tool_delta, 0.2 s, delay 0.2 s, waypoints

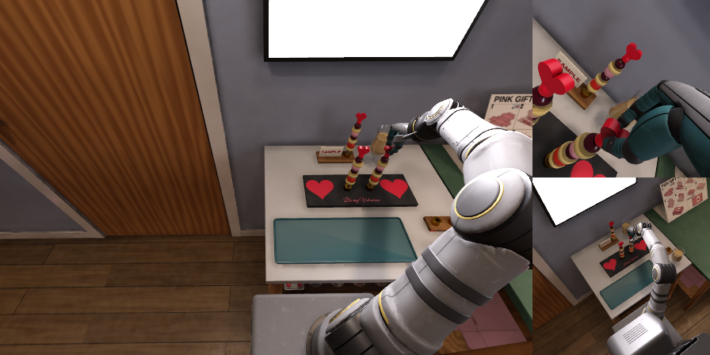R 371 491 528, 0 100 1, -1 -1 100, 2, tips 13 29 104, 13 49 105, 6 37 54. Base. Head -1 50. Camera 696, 0 76 65, 100 0 0

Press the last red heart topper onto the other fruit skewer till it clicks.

R500501494501500499499t500506498i501494498m500500500 B500501500 E499500
